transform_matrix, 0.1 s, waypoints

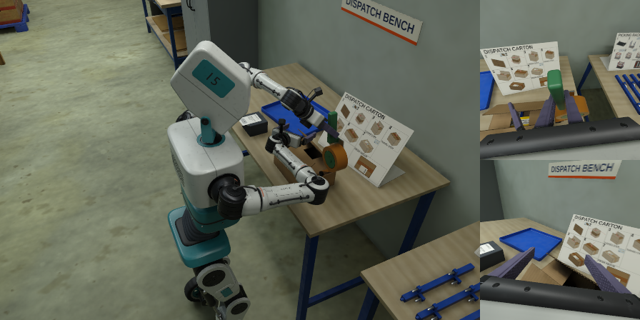R 553 173 1078, 81 51 -29, 54 -84 0, 128. L 552 -64 1216, 70 -12 -70, -2 -99 15, 22. Base. Camera -224 -1026 2074, 28 72 -64, 92 -39 -3
right matrix: 0.249 0.535 0.807 0.553 0.158 -0.845 0.511 0.173 0.956 0.000 -0.295 1.078; gripper: 0.128
left matrix: 0.709 -0.016 0.705 0.552 0.095 -0.988 -0.118 -0.064 0.699 0.151 -0.699 1.216; gripper: 0.022
base: 0.000 0.000 0.000

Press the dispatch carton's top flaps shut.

left matrix: 0.708 0.000 0.706 0.552 0.118 -0.986 -0.118 -0.063 0.696 0.167 -0.698 1.218; gripper: 0.000
